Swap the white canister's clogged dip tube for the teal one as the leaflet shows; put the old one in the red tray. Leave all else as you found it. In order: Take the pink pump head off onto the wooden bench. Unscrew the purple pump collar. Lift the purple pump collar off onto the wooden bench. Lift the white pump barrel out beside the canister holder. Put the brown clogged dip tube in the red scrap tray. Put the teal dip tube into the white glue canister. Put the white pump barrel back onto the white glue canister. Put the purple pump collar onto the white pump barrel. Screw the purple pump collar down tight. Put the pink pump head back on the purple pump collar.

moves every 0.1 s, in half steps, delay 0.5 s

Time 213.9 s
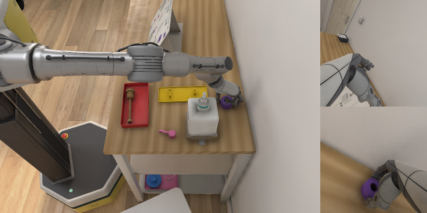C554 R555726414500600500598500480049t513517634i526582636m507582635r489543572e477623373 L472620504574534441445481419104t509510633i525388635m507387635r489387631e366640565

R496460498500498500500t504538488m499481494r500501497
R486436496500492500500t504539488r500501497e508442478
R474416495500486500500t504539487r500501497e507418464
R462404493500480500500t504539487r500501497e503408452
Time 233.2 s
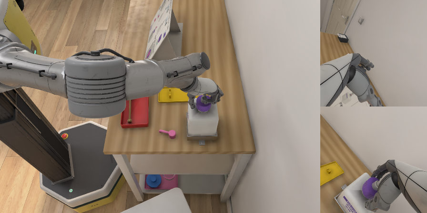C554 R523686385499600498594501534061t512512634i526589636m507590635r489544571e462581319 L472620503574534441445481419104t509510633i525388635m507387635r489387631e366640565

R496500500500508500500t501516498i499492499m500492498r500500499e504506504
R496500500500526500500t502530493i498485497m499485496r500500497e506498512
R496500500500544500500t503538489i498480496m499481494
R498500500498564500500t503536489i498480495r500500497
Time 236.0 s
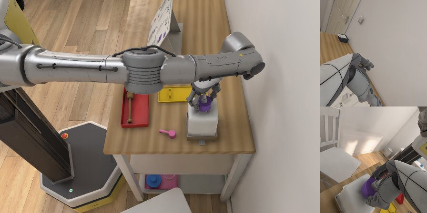C554 R524686385499600500406499465045t513520634i528580635m508581635r489547560e478612357 L472620504574534442445481419104t509510633i525388635m507387635r489387631e366640565

Rt500499500i500501500m500501500
hold
Rt500501500i500501500m500501500
Rt500500499i500501500m500501500
R496492498t499497500i500505500m500505500
R496480498t499494500i499509500m499507500r500498505
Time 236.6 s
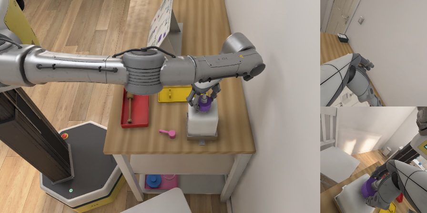C554 R524686385500600500406500466046t513518634i529580635m508582636r489547560e478612356 L472620504574534441445481419104t509510633i525388635m507387635r489387631e366640565

R496462498t499492500i497510500m499509500
R496440500t499495500i497506500m499505500r500499506
R496428500t500499500i498502500m500501500r500499506
R494422500498498500500e498454504
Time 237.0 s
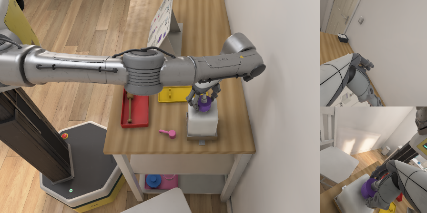C554 R524685385500600500405500468050t513516634i529582635m508584636r489547560e478612356 L472620504574534441445481419104t509510633i525388635m507387635r489387631e366640565

R480436506496492498500t501505500i500496500m500496500r500499504e498452500
R464454513494484496500t501506500i500493500m500495500r500499502e496450494
R448478515492474496500i500495500m500494500
R440498515490468496500t501504500i500495500m500494499
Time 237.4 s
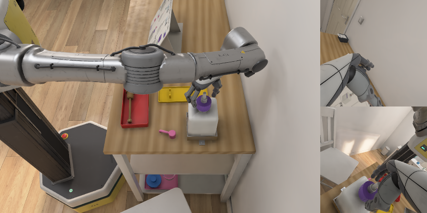C554 R524678385500600500405500468067t512509634i526592636m507592636r489545565e478608355 L472620504574534441445481419104t509510633i525388635m507387635r489387631e366640565

R440518511490464494500t501504500i500495500m500495499
R448536501490464492500
R456550493492464490500t500502500i500498500
R460560485494464490500t501512499i499494499m499494499r500500498
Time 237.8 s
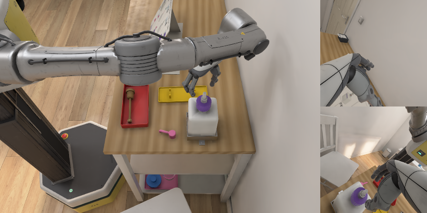C554 R520665386502600498407501462059t512513634i526588636m507589636r489544571e477597352 L472620504574534441445481419104t509510633i525388635m507387635r489387631e366640565

R462562481494464488500t500502500i499500500m500499500r499500500
R464562481494464488500t500506500i500497500m500497500r500500499
R464562483494464488500t499495501i501503501m500503501r500500501
R464564481492464488500i501502500
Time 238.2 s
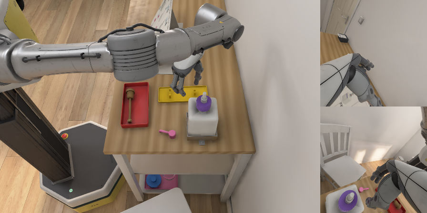C554 R509668388508599491420502441048t513518634i526582636m507583635r489543571e475591349 L472620504574534441445481419104t509510633i525388635m507387635r489387631e366640565

R464564481492464488500i500502500
R464562481494464488500
R464562481494464488500
R464562479492464488500e506526520
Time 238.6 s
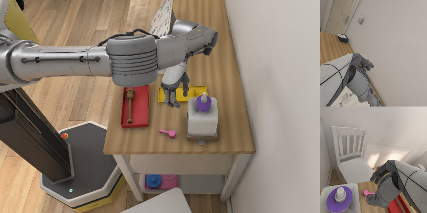C554 R502682385520597490438505421040t514523634i525580635m507580635r489543571e475593346 L472620504574534441445481419104t509510633i525388635m507387635r489387631e366640565

R464562481492466488500e507532526
R466560483494468488500e507536524
R470550485494472492500e504532522
R478532488496480494500 Le502496498
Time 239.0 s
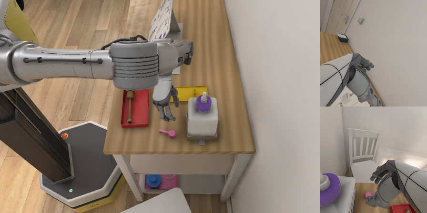C554 R495695382531595492462504408045t513520635i526581636m507582635r489543571e476597346 L472620504574534441445481419104t509510633i525388635m507387635r489387631e366640565

R486518492498488496500
hold
hold
R500498500
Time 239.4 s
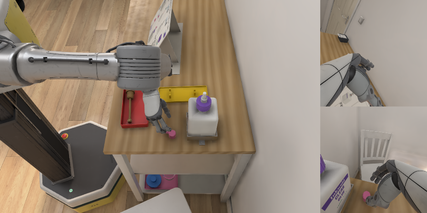C554 R489709378541591496487502401045t513520635i526581636m507582635r489543571e477603350 L472620504574534442445481419104t509510633i525388635m507387635r489387631e367640565

hold
R500504498
R504510498
R510522498
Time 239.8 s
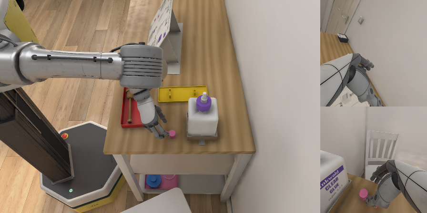C554 R486714376544590499497500400045t513520635i526581636m507582635r489543571e477606353 L472620504574534441445481419104t509510633i525388635m507387635r489387631e366639565

R518536498
R522546498t501505500i500496500m500496500
R522548498t501507500i500495500m500495500
R516538498i500494500m500495500
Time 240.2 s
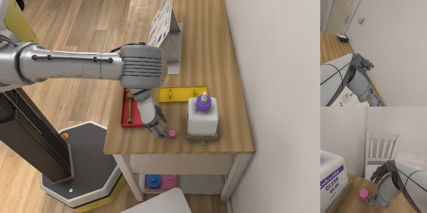C554 R486714377544590499497500400045t513520635i526581636m507582635r489543571e477606353 L472620504574534441445481419104t509510633i525388635m507387635r489387631e366639565

R510524498t501506500i500494500m500495500
R506512498t501505500i500494500m500495500
Rt501505500i500494500m500495500
Rt501505500i500494500m500495500
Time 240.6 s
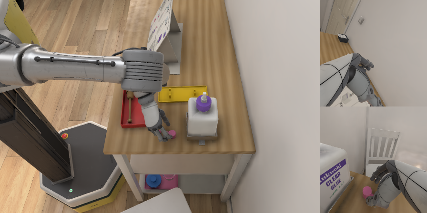C554 R490721376544590498497500400044t514521635i526581636m507581635r489543571e477611354 L472620504574534442445481419104t509510633i525388635m507387635r489387631e366639565

Rt500501500i500499500m500499500
Rt501515496i499493498m500494498r500500499
Rt503529489i498487495m500488494r500500497
Rt505538483i497481493m499482492
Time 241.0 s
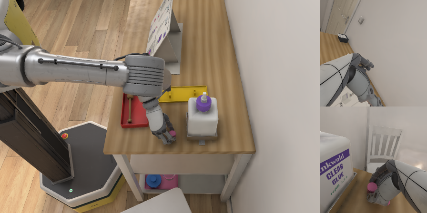C554 R493727376544590498497500400028t515529635i526573636m507574635r489543571e477616355 L472620504574534441445481419104t509510633i525388635m507387635r489387631e366639565

Rt504536484r500500497
Rt504536484i497480493m499481492r500500497
Rt504535485r500500497
Rt504535485r500500497
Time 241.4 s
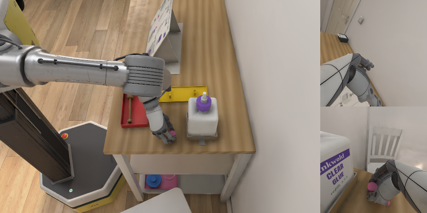C554 R493727376544590499497500400024t515530635i526570636m507572636r489543571e477616355 L472620504574534441445481419104t509510633i525388635m507387635r489387631e366639565

Rt504535484r500501497
Rt504535484r500501497
R500500500t504535484r500501497
Rt504535485r500501498
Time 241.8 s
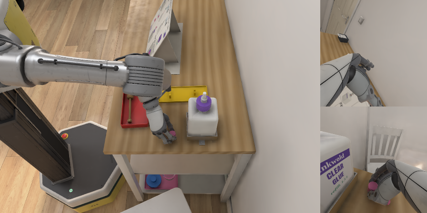C554 R493727376544590499497500400021t516533634i526569635m506571635r489543567e477616355 L472620504574534441445481419104t509510633i525388635m507387635r489387631e366639565

Rt504535485r500501498
Rt504535485r500502499
Rt504535484
R500496498t504535484
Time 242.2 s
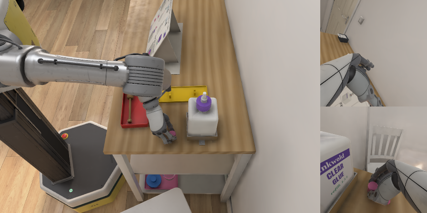C554 R493727376544590499497500400020t516533634i527569635m506571635r489544563e477616355 L472620504574534441445481419104t509510633i525388635m507387635r489387631e366639565

R498480498t504535485
R500460498t504535485
R504432500500498500500t504535485
R508412500500494500500t504535484
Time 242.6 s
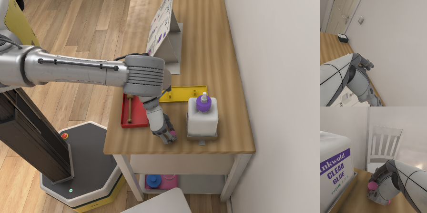C554 R493727376544590499497500400020t516533634i527569635m506571635r489546560e477616355 L472620504574534441445481419104t509510633i525388635m507387635r489387631e366639565

R512398502500490500500t503535484
R514394502500488500500t503535484
R516392504500488500500t503535485
R518392504500488500500t503535485
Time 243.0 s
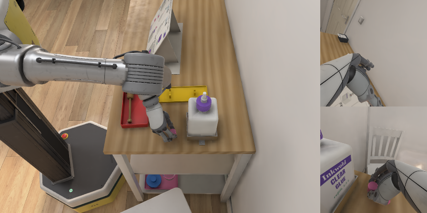C554 R493722376544590499497500400020t516533634i527569635m506571635r489547560e477613354 L472620504574534441445481419104t509510633i525388635m507387635r489387631e366639565

R518392502498488500500t503535485e477420472
R518394502498486500500t503535484i496480492e473422473
R520398504500486500500t503535485e469430471
R528408505500488500500t503535485
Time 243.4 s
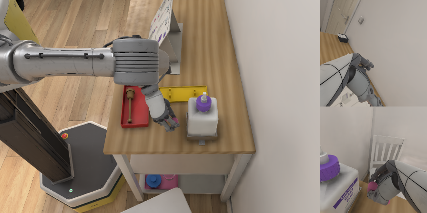C554 R496701377544590502505500400020t516533634i527569635m506571635r489547560e476596348 L472620504574534441445481419104t509510633i525388635m507387635r489387631e366639565

R546428511500488498500t503535485
R564452517500488498500t503535485
R578474520500488500500t503535485
R582490520500488500500t503535485
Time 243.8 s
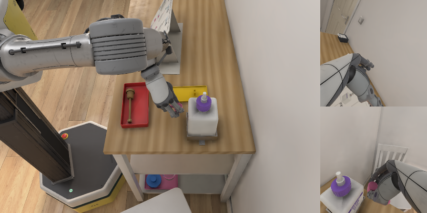C554 R500678378543590506514500401020t516533634i527569635m506571635r489547560e471579341 L472620504574534441445481419104t509510633i525388635m507387635r489387631e366639565

R566498517500492498500t503535485
R542498509500494498500t503535485
R518498504t503535485
Rt503535485
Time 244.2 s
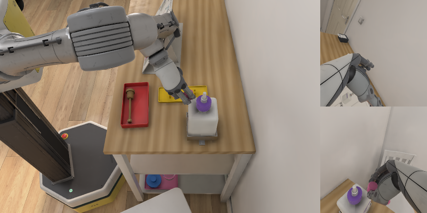C554 R511665381542590510523500403020t516533634i527569635m506571635r489547560e466570336 L472620504574534442445481419104t509510633i525388635m507387635r489387631e366639565

R498498500502500498500t503535485
Rt503535485
R498500500t503535485
R498506502498502504500t503535485
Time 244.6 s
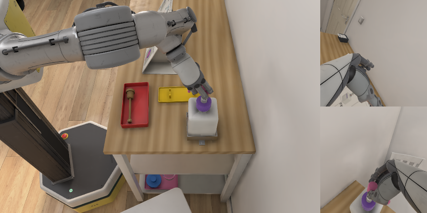C554 R524665384541590512528499404020t516533634i527569635m506571635r489547560e467572339 L472620504574534441445481419104t509510633i525388635m507387635r489387631e366639565

R496510504496504508500t503535485
R496512504t503535485
R498514502498500504500t503535485
R498514498t503535485
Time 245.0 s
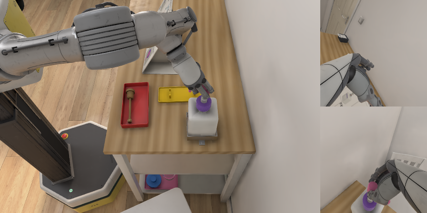C554 R524665384542590513528500404020t516533634i527569635m506571635r489547560e467572339 L472620504574534441445481419104t509510633i525388635m507387635r489387631e366639565

R498514498t503535485i496479492e506506512
R498516498t503535484
R500520498t503535484
R500522498t503535485
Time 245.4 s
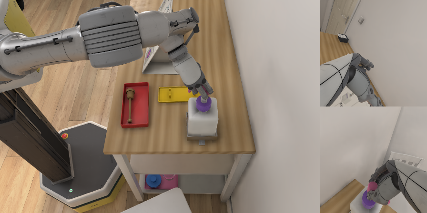C554 R524667385539592510527499404020t516533634i527569635m506571635r489547560e469573341 L472620504574534442445481419104t509510633i525388635m507387635r489387631e366639565

R500524498t503535485
Rt503535485
Rt504536484i496481493
R500508498t504536484
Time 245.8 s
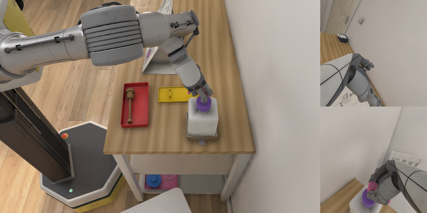C554 R523669385538592510527499404020t516533634i527569635m506571635r489547560e469574342 L472620504574534441445481419104t509510633i525388635m507387635r489387631e366639565

R500502498t504536484
R500498498t504536484
R500494498t504536484
Rt504536484
Rt504536484
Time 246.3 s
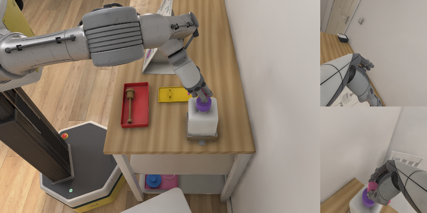C554 R523671385539592510527499404020t516533634i527569635m506571635r489547560e470575343 L471620504574534441445481419104t509510633i525388635m507387635r489387631e366639565

Rt504536484
Rt504536484
Rt503528490i496486496m500486495
Rt501510498i499495499m500495499
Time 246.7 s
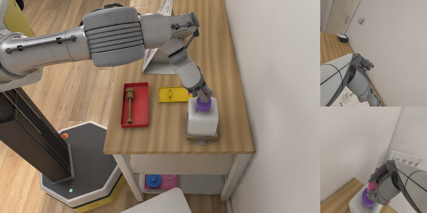C554 R523670385538592510527499404020t516533634i527569635m506571635r489547560e470575343 L472620504574534441445481419104t509510633i525388635m507387635r489387631e366639565

R500498498t500499500i501500500m499500500
Ri501500500m500500499
Rt500500499i500501499m500501499
hold
Rt500498500i500503500m500503500
Rt499493500i499507500m500507500r500499503
R496496498t498489500i499509500m500511500r500499506
R492488498t498489500i499511500m500511500r500499506
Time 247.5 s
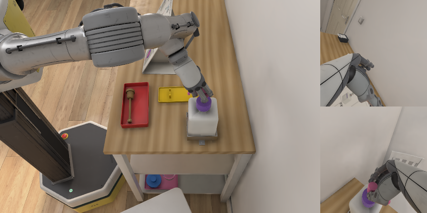C554 R523670385538592510527499404024t515530634i528570636m506572635r489547560e470574342 L472620504574534441445481419104t509510633i525388635m507387635r489387631e366639565

R488478496t498490500i499511500m500510500r500499506
R480458494t498490500i499511500m500510500r500498504
R472440493t498490500i499511500m500511500r500498504
R462432491t498490500i500511500m500511500
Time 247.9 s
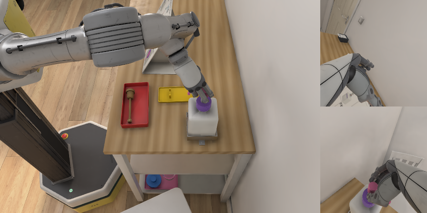C554 R524670385538592510527499404034t515526634i527575635m506578635r489546562e470574342 L472620504574534441445481419104t509510633i525388635m507387635r489387631e366639565

R452432489t498489500i500511500m500511500
R442436487t498489499i500510500m500511500
R434438485t498489499i500509500m500511500e467460475
R434444487t498490499i500510500m500508500
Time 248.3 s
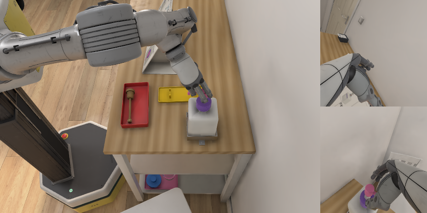C554 R521664385538592510527499404061t512513634i526589635m506592635r489544569e468572340 L472620504574534441445481419104t509510633i525388635m507387635r489387631e366639565

R438448487t499492500
R452460491i500504500
R468476493
R486488496
